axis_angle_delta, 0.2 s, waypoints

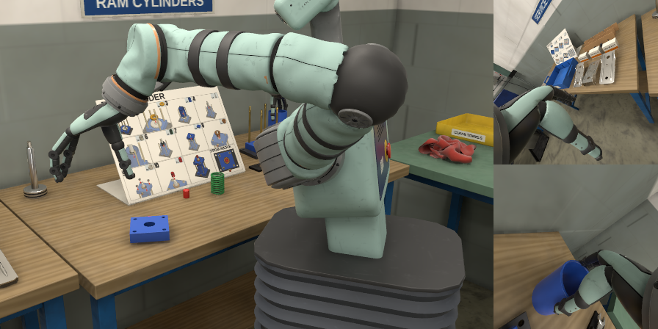R 382 -788 108, 0 0 -100, -18 -98 0, 66, tips 12 0 105, 18 82 107, 3 76 106. L 328 435 309, 0 0 -100, -94 -35 0, 81, tips 13 10 103, 18 -89 104, 3 -90 105. Base. Camera -110 1047 576, 30 -90 -33, -95 -32 1

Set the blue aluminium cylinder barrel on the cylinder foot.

right position: 0.1 0.0 1.8; rotation: 0.06 0.86 -0.50 0.1; gripper: 5.1; thumb: 0.2 3.6 -0.3; index: -0.1 -2.2 0.2; middle: 0.0 -1.4 -0.2
left position: 0.0 0.0 0.0
base: 0.0 0.0 0.0
